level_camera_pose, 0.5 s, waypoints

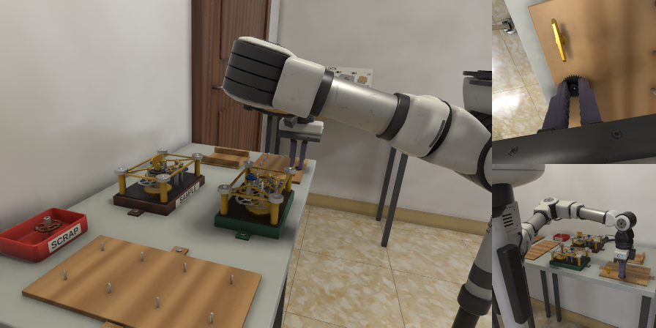R 155 271 806, 0 100 0, -96 0 29, 13. Base. Camera 294, 2 33 94, 100 -6 0
R539568452500600500404500529013 B500500500

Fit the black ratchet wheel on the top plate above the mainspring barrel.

R539566452499600500404499530009
